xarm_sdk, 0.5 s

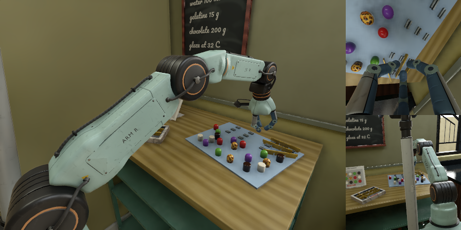R 699 -119 105, 30 -4 -95, 93 -21 30, 18, tips 0 -17 147, 14 8 147, -15 8 146. Base. Camera -34 -344 454, 64 67 -39, 71 -70 -3
arm.set_servo_cartesian([699.0, -118.7, 104.9, 162.5, -1.5, 77.7])
arm.set_gripper_position(105)
arm.move_thumb(0.0, -17.0, 146.6)
arm.move_index(14.4, 8.4, 146.8)
arm.move_middle(-14.6, 8.1, 146.2)
base.move(0.0, 0.0, 0.0)

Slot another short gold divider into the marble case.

arm.set_servo_cartesian([734.3, -180.9, 65.6, 160.4, 0.1, 82.8])
arm.set_gripper_position(108)
arm.move_thumb(0.0, -17.3, 145.8)
arm.move_index(14.3, 8.4, 146.8)
arm.move_middle(-14.7, 8.1, 146.2)
